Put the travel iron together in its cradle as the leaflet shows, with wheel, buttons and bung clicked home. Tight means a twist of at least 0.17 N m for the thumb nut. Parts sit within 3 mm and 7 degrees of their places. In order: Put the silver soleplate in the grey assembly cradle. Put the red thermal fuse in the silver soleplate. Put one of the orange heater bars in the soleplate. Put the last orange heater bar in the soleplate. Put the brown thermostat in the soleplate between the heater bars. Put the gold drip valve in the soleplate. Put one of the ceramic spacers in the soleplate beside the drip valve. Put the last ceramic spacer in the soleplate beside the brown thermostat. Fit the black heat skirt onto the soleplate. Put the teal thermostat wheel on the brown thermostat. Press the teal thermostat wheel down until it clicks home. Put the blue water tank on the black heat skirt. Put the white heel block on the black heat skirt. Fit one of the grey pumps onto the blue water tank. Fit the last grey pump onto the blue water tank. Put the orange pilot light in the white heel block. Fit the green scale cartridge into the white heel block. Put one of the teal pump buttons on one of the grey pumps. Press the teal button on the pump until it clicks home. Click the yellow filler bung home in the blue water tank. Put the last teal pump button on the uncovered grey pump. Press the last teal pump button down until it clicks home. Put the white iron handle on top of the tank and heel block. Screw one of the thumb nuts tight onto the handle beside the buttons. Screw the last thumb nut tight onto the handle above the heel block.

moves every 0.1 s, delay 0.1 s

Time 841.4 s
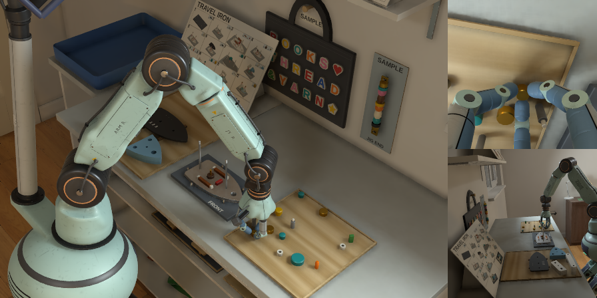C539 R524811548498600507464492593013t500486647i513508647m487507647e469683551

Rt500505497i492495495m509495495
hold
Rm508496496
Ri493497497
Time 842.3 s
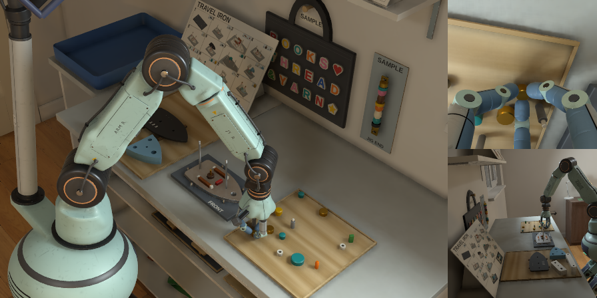C539 R524811548498600507464492593012t500486646i513507646m488506646e469683551

R500484502
R498477508500498500500
R494475516500496500500
R489481530500492500500
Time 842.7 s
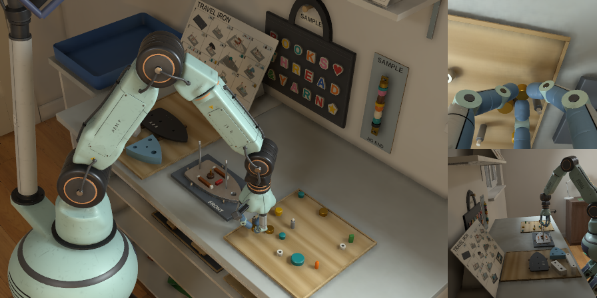C539 R523804550498600507462492592012t500486646i513507646m488506646e462679552

R484493541500488500500
R482501550500486501500
R481506553501486501500
R482508548501487500500
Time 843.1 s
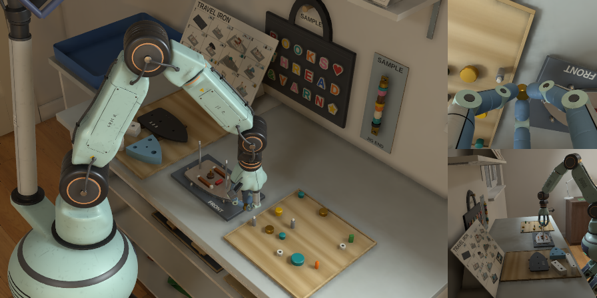C539 R516801569496600506447493584012t500486646i513507646m488506646e457677559

R484509541501488500500
R490508527501492500500
R495506515501496500500
R498503506
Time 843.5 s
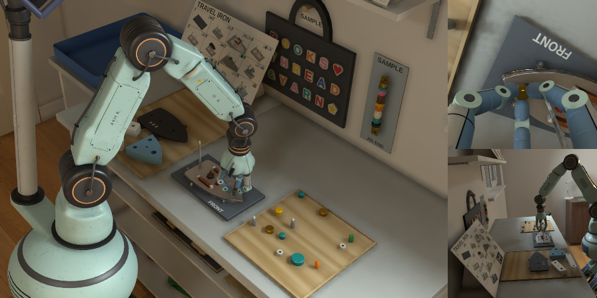C539 R510805584496600506435492575012t500486646i513507646m488506646e457678564

R499501501
hold
hold
R500501500
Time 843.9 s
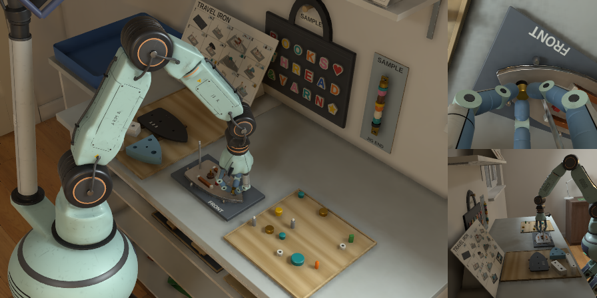C539 R510805585495600507434492575012t500486646i513507646m488506646e457678564

R500502500
R500504500500499501500
R500504500
R501504500
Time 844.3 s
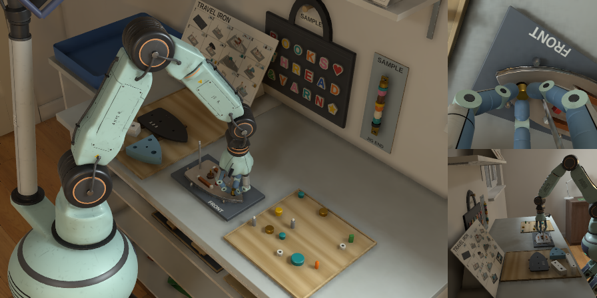C539 R510806585494600507434491574012t500486646i513507646m488506646e459679564

R500503500
R500502500
hold
R500501500
